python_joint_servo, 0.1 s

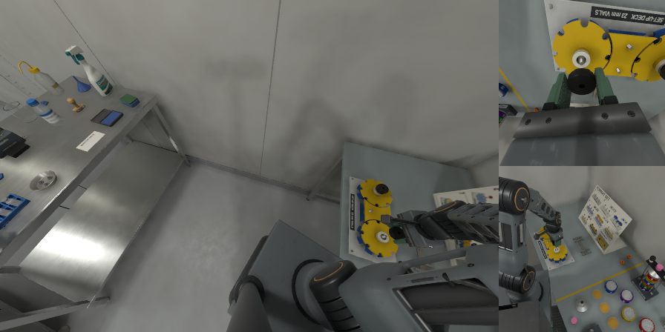R joints 29 14 131 0 36 -150, 351 -162 1006, 0 0 -100, 86 51 0, 42. Torso joints 588. Base. Camera -4 204 1600, 43 28 -86, 55 -83 0
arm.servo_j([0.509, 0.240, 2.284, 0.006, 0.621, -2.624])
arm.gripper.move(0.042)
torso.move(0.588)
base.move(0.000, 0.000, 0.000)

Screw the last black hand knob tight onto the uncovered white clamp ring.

arm.servo_j([0.510, 0.294, 2.293, 0.006, 0.557, -2.625])
arm.gripper.move(0.030)
